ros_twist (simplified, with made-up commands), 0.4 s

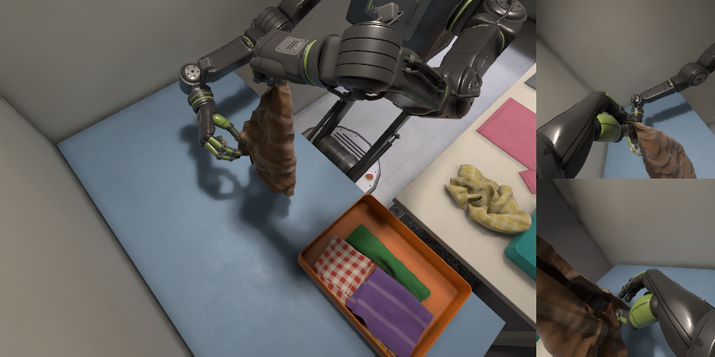R 639 12 213, -38 84 -38, 90 44 8, 19, tips 15 30 124, 24 64 126, 6 64 125, -10 40 66, -22 39 60. L 586 59 446, -9 -30 -95, -20 94 -27, 0, tips 15 -41 125, 25 -50 126, 7 -48 125, -10 -43 56, -22 -42 51. Base. Camera 874 347 830, -34 -32 -88, -76 65 5

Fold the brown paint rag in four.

right_twist: {linear: {x: -0.013, y: -0.003, z: -0.002}, angular: {x: 0.00, y: 0.00, z: 0.05}}
right_gripper: {position: 0.019}
right_thumb: {thumb_x: 0.000, thumb_y: 0.000, thumb_z: 0.000}
right_index: {index_x: 0.000, index_y: 0.000, index_z: 0.000}
right_middle: {middle_x: 0.000, middle_y: 0.000, middle_z: 0.000}
right_ring: {ring_x: 0.000, ring_y: 0.000, ring_z: 0.000}
right_little: {little_x: 0.000, little_y: 0.000, little_z: 0.000}
left_twist: {linear: {x: 0.000, y: 0.000, z: 0.000}, angular: {x: 0.00, y: 0.00, z: 0.00}}
left_gripper: {position: 0.000}
left_thumb: {thumb_x: 0.000, thumb_y: 0.000, thumb_z: 0.000}
left_index: {index_x: 0.000, index_y: 0.000, index_z: 0.000}
left_middle: {middle_x: 0.000, middle_y: 0.000, middle_z: 0.000}
left_ring: {ring_x: 0.000, ring_y: 0.000, ring_z: 0.000}
left_little: {little_x: 0.000, little_y: 0.000, little_z: 0.000}
cmd_vel: {linear: {x: 0.000, y: 0.000}, angular: {z: 0.000}}
